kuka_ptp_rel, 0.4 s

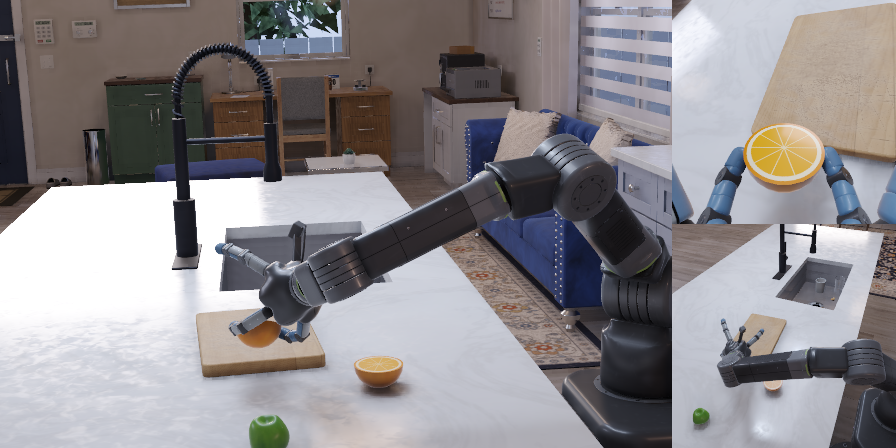R joints -47 42 -35 76 132 -66 77, 654 47 119, 44 -80 -41, -57 11 -82, 147, tips 0 -110 131, 104 0 134, 3 53 147, -53 -3 147. Camera 648 1621 576, -7 -98 -21, -100 8 -4

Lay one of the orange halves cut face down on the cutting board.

PTP_REL {A1 9.12, A2 -5.10, A3 2.01, A4 -1.05, A5 12.66, A6 2.97, A7 -4.40}
GRIP(131.7)
